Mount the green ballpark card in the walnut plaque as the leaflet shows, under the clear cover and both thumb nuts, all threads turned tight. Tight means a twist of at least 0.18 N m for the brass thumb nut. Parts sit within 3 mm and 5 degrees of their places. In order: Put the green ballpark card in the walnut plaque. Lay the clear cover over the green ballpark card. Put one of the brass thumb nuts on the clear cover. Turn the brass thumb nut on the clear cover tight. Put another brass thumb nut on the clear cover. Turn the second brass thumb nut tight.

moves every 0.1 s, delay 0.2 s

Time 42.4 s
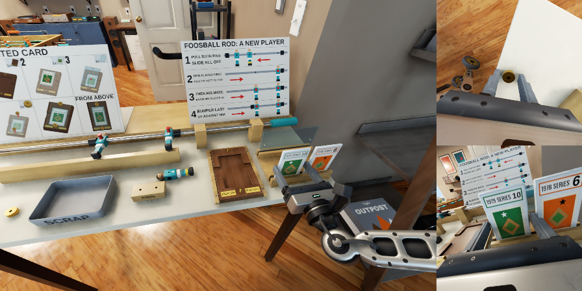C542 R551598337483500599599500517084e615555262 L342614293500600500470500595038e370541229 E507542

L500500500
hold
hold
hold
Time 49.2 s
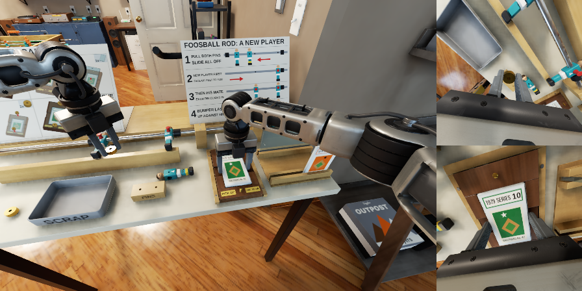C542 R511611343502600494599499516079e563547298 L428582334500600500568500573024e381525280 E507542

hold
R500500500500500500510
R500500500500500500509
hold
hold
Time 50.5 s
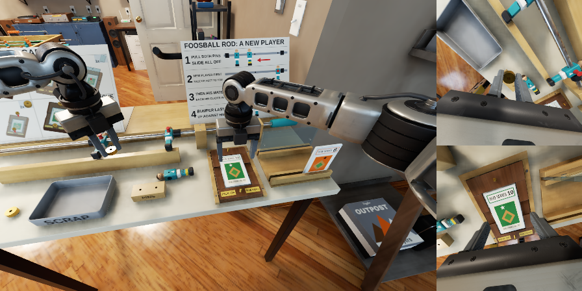C542 R513597345504600498600496508085e565540299 L428582334500600500568500573024e381525280 E507542

R510488510508515494494
R509488510507516494500
R509489510508516494494
R508490509508515494500
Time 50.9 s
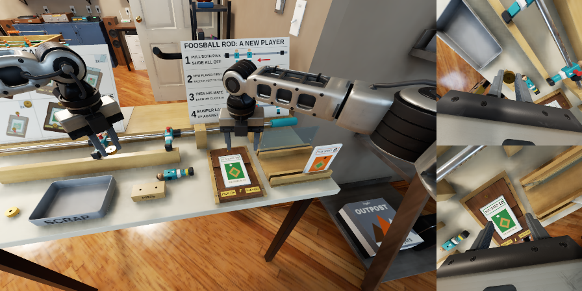C542 R517591349513599507598489484067e566535299 L428582334500600500568500573024e381525280 E507542

R508490508508515494494
R508491507508516494500
R508493507508516494494e492492501
R507493507508515494500
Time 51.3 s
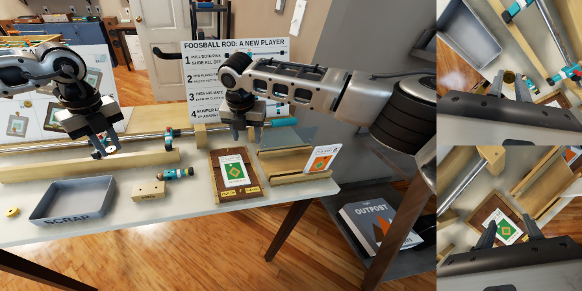C542 R521587353524596515590484459055e564532299 L428582334500600500568500573024e381525280 E507542

R506493506508515494494
R506494506508515494500
R506494506507515494497
R506495505508515494500
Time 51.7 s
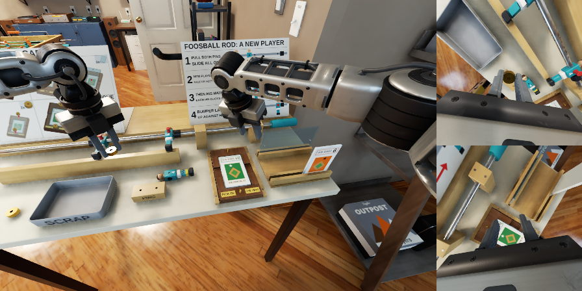C542 R524584356537591519576482437043e560530300 L428583334500600500568500573024e381525280 E507542

R505495504508516494500
R504496504508515494500
R504497504508515494500
R504497503508515494500
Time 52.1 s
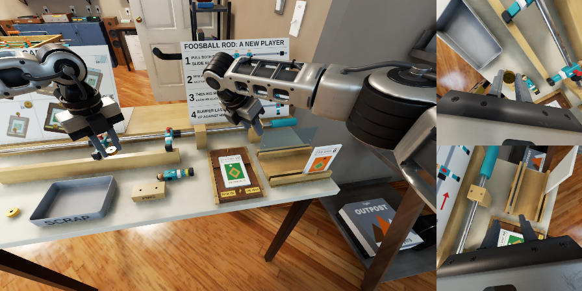C542 R526582358549585519557485419040e554530300 L428583334500600500568500573024e381525280 E507542

R503498503508515494500
R503499503508515494500
R503500502508515494500
R503501502508514494500
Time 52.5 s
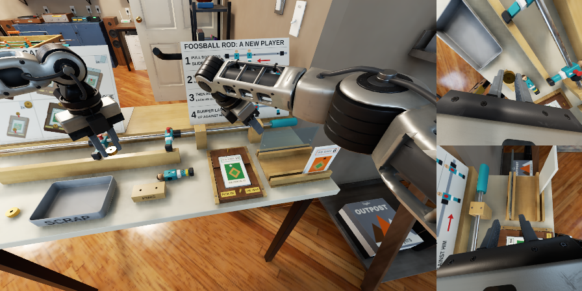C542 R528581360561578516536491407040e546531300 L428583334500600500568500573024e381525280 E507542

R506505502506511495500
R512511502504507497500
R512512502
hold
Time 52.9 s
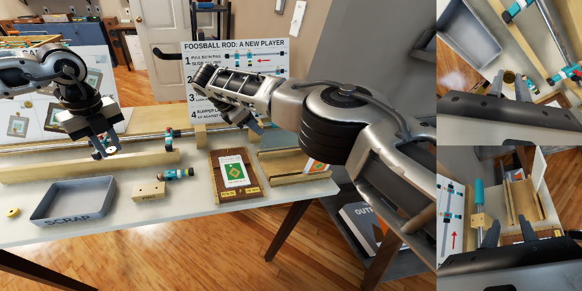C542 R530583360569571511517499402040e537534298 L428583334500600500568500573024e381525280 E507542

R501501500500500500500
hold
hold
R504506500501500500485
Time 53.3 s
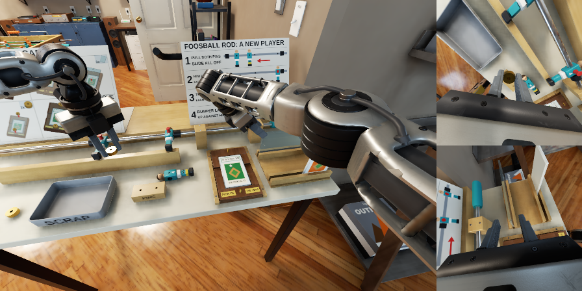C542 R533585361570571511516500401040e538536298 L428583334500600500568500573024e381525280 E507542

R508511501502500500484
R511513501
R510512502
R507508501
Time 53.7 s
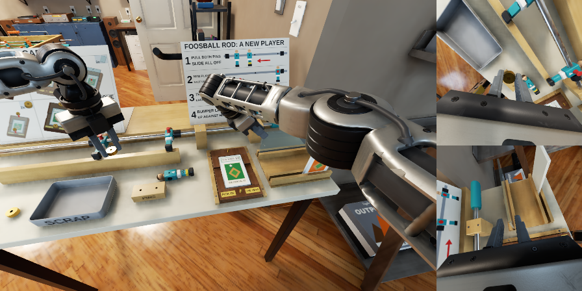C542 R535588361570571512516502401024e541537299 L428583334500600500568500573024e381525280 E507542

hold
hold
R500499500500500500476
hold
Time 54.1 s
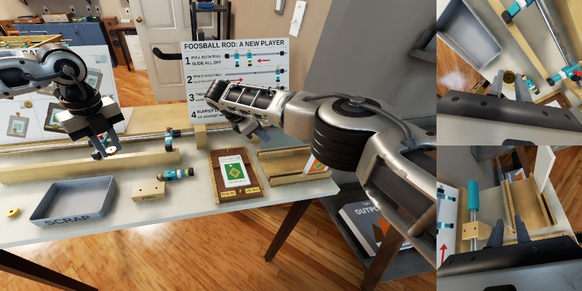C542 R537591361570571512516502401024e543539299 L428583334500600500568500573024e381525280 E507542

hold
hold
R500500500
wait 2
R500488500
R500476500501500501500e508483502
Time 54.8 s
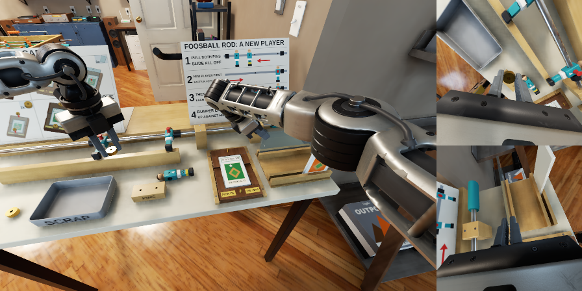C542 R537591361570571512516502401005e543539299 L428583334500600500568500573024e381525280 E507542

R501469500504500502500e514477502
R500469500508499503500e521477502
R501473500513499505500
R502479500516499506500
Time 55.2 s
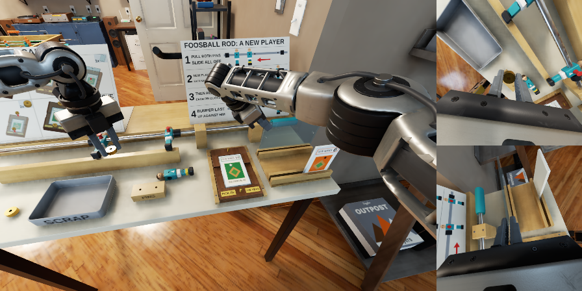C542 R537580362568572516516506402005e547532300 L428582334500600500568500573024e381525280 E507542

R503482500517499506500
R502483499517498507500
R501483499517498506500
R501483499517497506500
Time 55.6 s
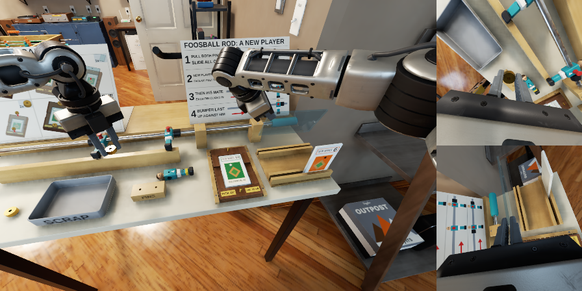C542 R538571361560572535517531406005e561524299 L428582334500600500568500573024e381525280 E507542

R501483499517496506500
R502484499517496505500
R501484498517496505500
R501484497517495505500
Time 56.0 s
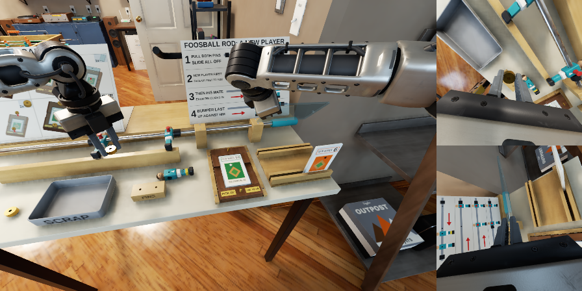C542 R539563361550566556517556419005e573521297 L428582334500600500568500573024e381525280 E508542

R501485497517494504500e521494491
R501486497517493503500
R499487496517492503500
R499488494516492503500
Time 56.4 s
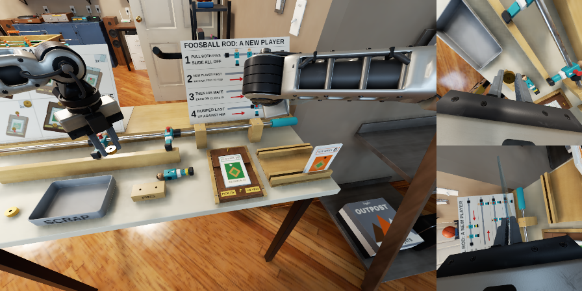C542 R539557360540552576519576438005e582519293 L428582334500600500568500573024e381525280 E507542

R499489494516491503500
R499490493515490503500
R499493492514489502500
R498495491514488502500
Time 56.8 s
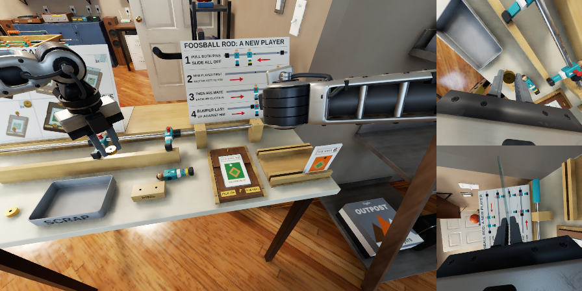C542 R538552357527533591521590461005e591519289 L428582334500600500568500573024e381525280 E507542

R497498490513486501500
R496501488512485501500e520508485
R495504487510485502500e520508484
R493507486508484502500
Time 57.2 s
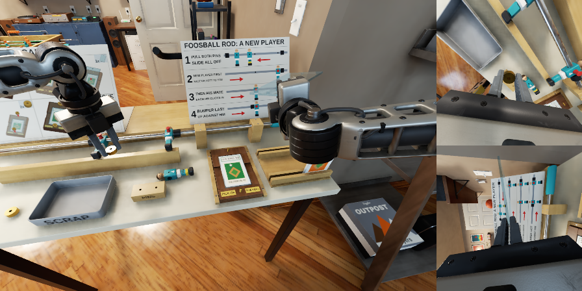C542 R537550353507514599524596485005e600523283 L428582334500600500568500573024e381525280 E507542

R493512485506482501500
R493515484504482501500
R492518484502482502500
R492520484500482503500
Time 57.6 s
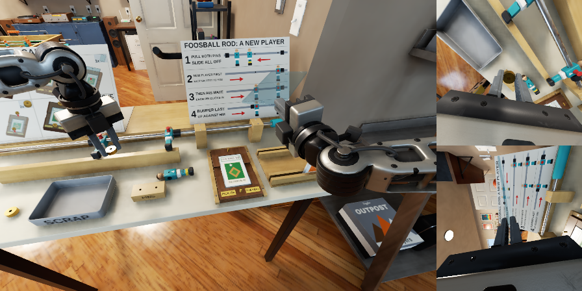C542 R535555347481504598523597501005e609527275 L428582334500600500568500573024e381525280 E508542

R492523483498482503500e514510481
R492525483496482504500 L502500500500501500500
R492525484495483505500 L512500503500503500500
R492526484494484505500 L525499507500505500500
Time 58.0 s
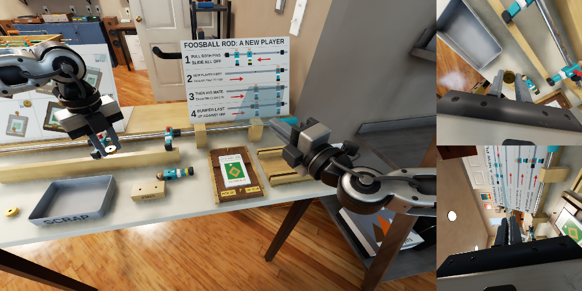C542 R531564339454504589518598505005e616532266 L428581334500600500568500573024e381525280 E507542

R492528483492484505500 L535500510499506500500
R492528484491485506500e503516490 L540500511500507500500
R493528485491486506500e500514495 L542499511500508500500
R493528485491488506500e498511500 L542499512501508500500
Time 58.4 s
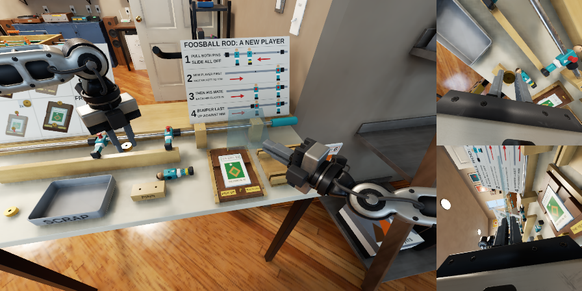C542 R527576332433509573510599497005e620539259 L440581338500600499574501567024e386523287 E507542

R495527488492491505500 L542500512500508499500
R496525492495493504500 L540499511500507499500
R498522495497496502500 L534499509500506500500
R499519497499498501500 L526499507501505500500
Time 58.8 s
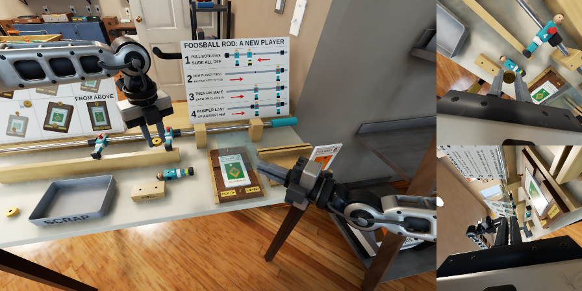C542 R525589327421512560504599485005e620544259 L458582343500600499581500558024e399522299 E507542

R500511499 L514500503
R499503499 L504500501
hold
hold
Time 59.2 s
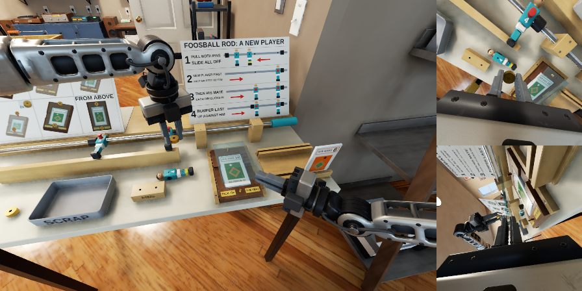C542 R524596326419512557503599483005e618547261 L467581345500600500585500553024e408522304 E507542

hold
hold
R500502500501500501500
R500504499
R500505498501499501500
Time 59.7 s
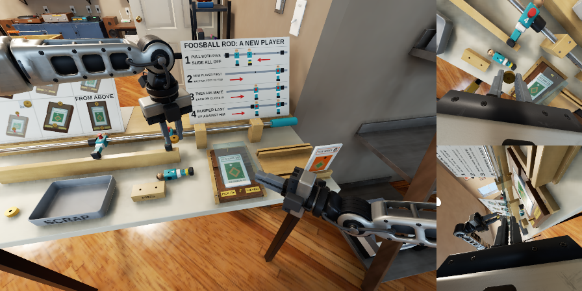C542 R524595326419512557503599484005e618547261 L467581345500600500585500553024e408522305 E507542

R500504498
R500505499501500501500
R500506500
R500506500
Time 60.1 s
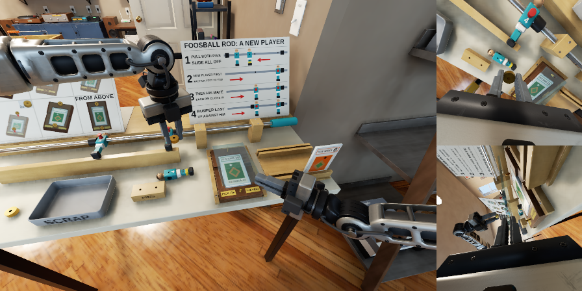C542 R524598325418511557502599484005e617548262 L467581345500600500585500553024e408522305 E507542

R500506500
R500506500
R500506500
hold
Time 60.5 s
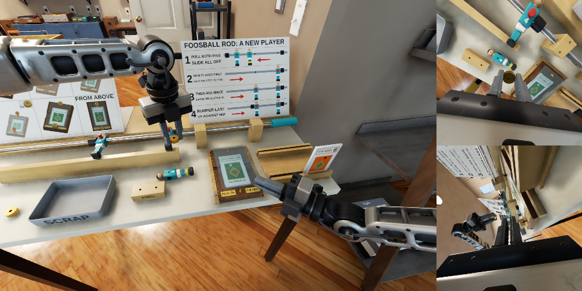C542 R524601325418510557502599485005e616550263 L467581345500600500585500553024e408522305 E507542

hold
hold
R500499500502500500511
R500499500504500500522 L501500500
R500499500504500501500 L505502502500496500500
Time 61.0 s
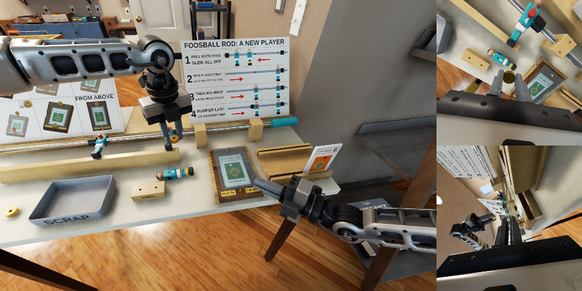C542 R524602325419510557502599485005e616550263 L467581345500600500585500553024e408522305 E507542

R500498500504500501510 L511504505500490500500
R500498500504500501500 L516505508500486500500
R500499500503500501508 L520506509500483500500
L521507510500481500500
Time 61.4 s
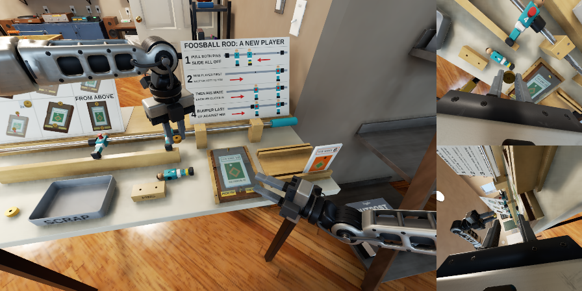C542 R524601325418507558501600490038e615551263 L470582346500600500581500559024e410522306 E507542

R500499500501500500504 L521507510500481500500
L522507510500481500500
R500500499 L522507510500481500500
R502500496 L522507510501481500500
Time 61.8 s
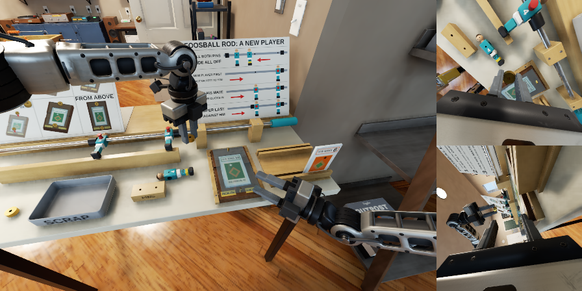C542 R524601325418504558501600493050e615552263 L479585350500600500562500579024e420523310 E507542

R504500492 L521507510501481499500
R505500490 L521507510500481499500
R505500490 L522506510500481500500
R504500491 L522506509500481500500
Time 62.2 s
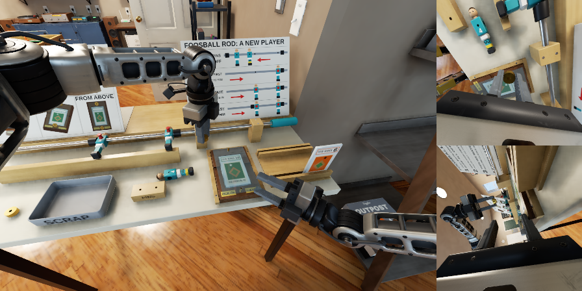C542 R525601323418504558501600494050e616552262 L488589355500600500536500593024e430525313 E508542

R504500491 L521507509500481500500
R505500490 L521507510501481500500
R508499489 L521507510501481500500
R515495486 L519509509500481500500
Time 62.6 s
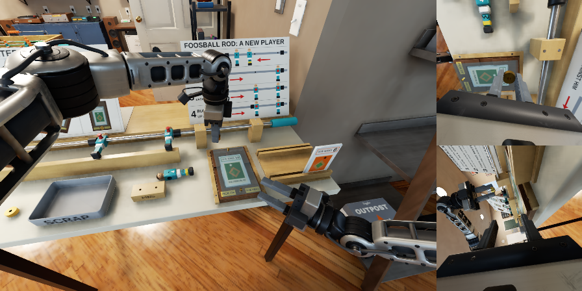C542 R527601319418504558501600494050e618551259 L498591359500600499508501600024e442528314 E507542

R522492483 L516512507500481500500
R528490480e514486469 L511515505501481500500
R529490479e514487463 L507517503501482500500
R525491482e510490467 L503515502500486500500
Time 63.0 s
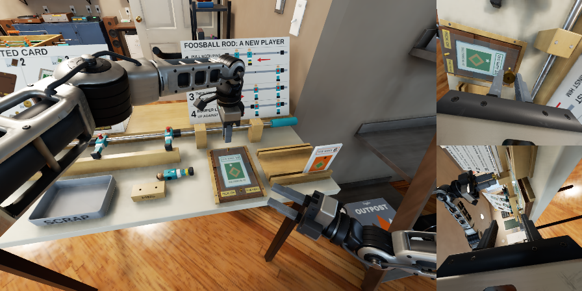C542 R533599313419504558501600493050e622548251 L506596363500600499478501598024e454531314 E507542

R519493487e506492476 L501512500500490500500
R510496493 L500506500
R503499497
L500500500500500500500
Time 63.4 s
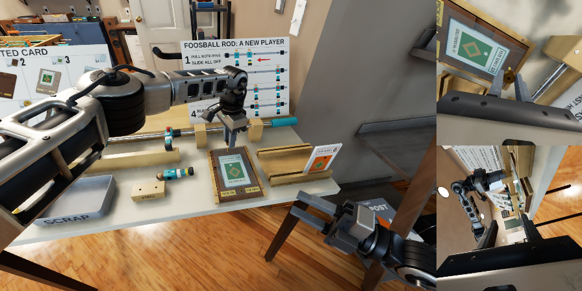C542 R544595305419505558501600493050e627543237 L508602364500600500457500590024e458535313 E507542

hold
L500500500
L499502500
L498505500
L497507500
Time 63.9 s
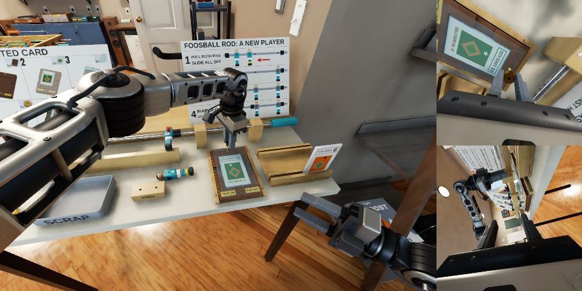C542 R545595305418504558501600494050e627542237 L508603364500600500456500590024e458535313 E507542

L498507499
L499507500
L499506500
L500504500
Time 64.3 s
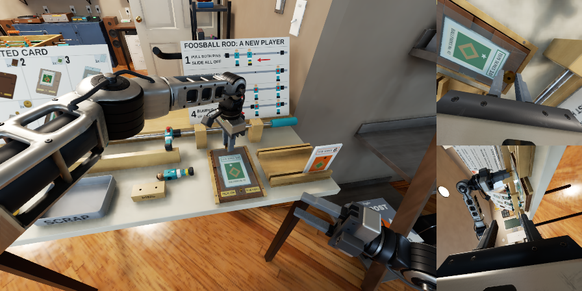C542 R545595305418504558501600494050e627542237 L507606364500600500456500590024e457537313 E507542

hold
hold
L500501500500523500500
L500501500500546500500
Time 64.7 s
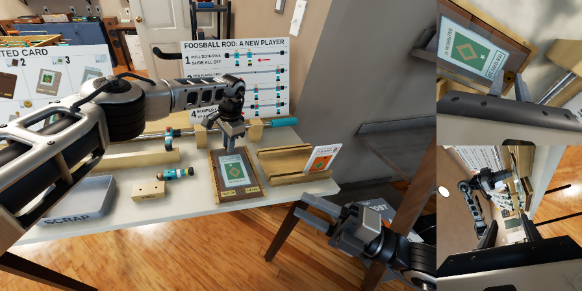C542 R545595305418504558501600494050e627542237 L507607364500600500456500590024e457538313 E507542

L500501500500554500500
L500501500500555500500
L500501499500556500500
L500501499500556500500
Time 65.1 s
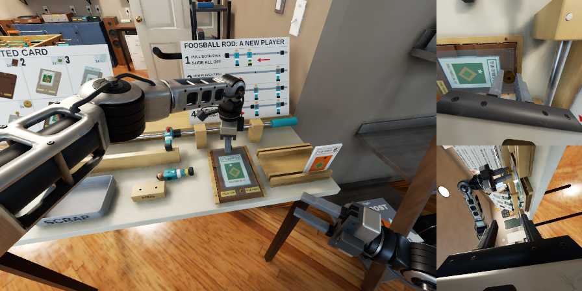C542 R545595305418504558501600493050e627542237 L507607364500600500519500598024e457538313 E507542

L500501499500556500500
L500501499500556500500
L500501499500555500500
L499501499500555501500
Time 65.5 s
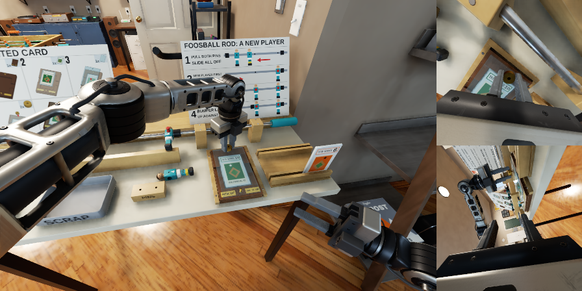C542 R545595305418504558501600493050e627542237 L507607364500600500586500551024e457539313 E507542

L499501500500556501500
L499501500500556501500
L499501500500555501500
L499501500500555501500
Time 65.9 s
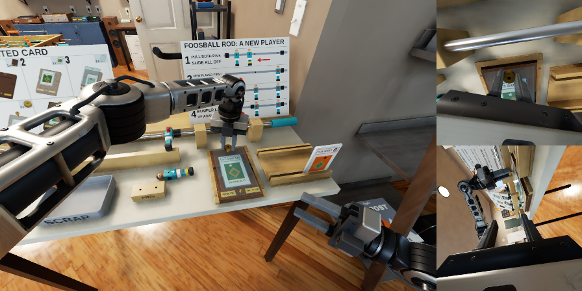C542 R545595305418504558501600494050e627542237 L507607364500600500595500470024e457539313 E507542

L498501500500556500500
L498501500500556500500
L499501500501555500500
L499501500501555500500
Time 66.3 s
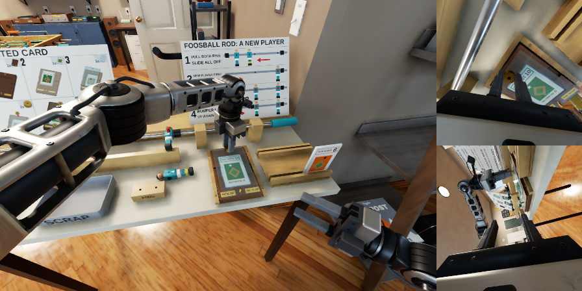C542 R545595305418504558501600494050e627542237 L507607364501600500541500409024e457540313 E507542

L499501501500556501500
L499501501500556501500
L498501501501555500500
L499501501501555500500
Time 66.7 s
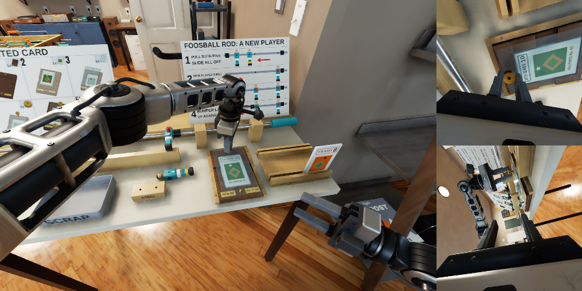C542 R545595305418504558501600494050e627542237 L507607364500600500460500408023e457540313 E507542

L499501501500555500500
L499501502500555500500
L499501502501556500500
L499501502501548500511
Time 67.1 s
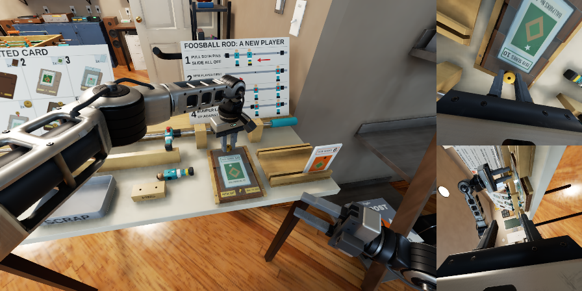C542 R545595305418504558501600494050e627542237 L507607363500600500405500468023e457540313 E507542

L500501501500509500500
L500501501500467500500
L501500500500448500500
L500499501501445500500
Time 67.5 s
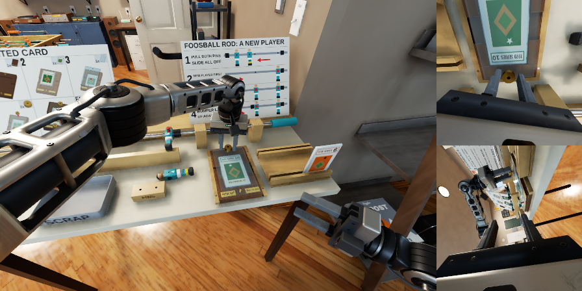C542 R545595305418504558501600493050e627542237 L507608364500600499400500503034e457540313 E507542

L500499501500445500500
L500499500500444500500
L501500499500444500500e500496500
L500500500500445500500
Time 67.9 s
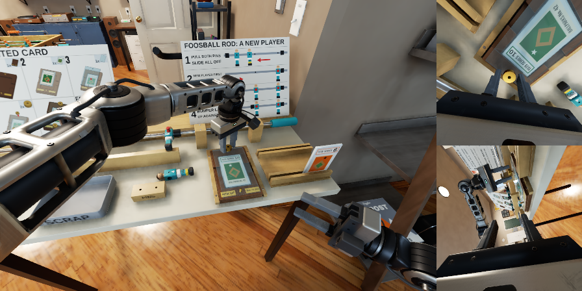C542 R545595305418504558501600494050e627542237 L507607364500600500430500429034e457540313 E507542

L500499500500445500500
L500500500500444500500
L500500500500444500500
L500500500500445500500
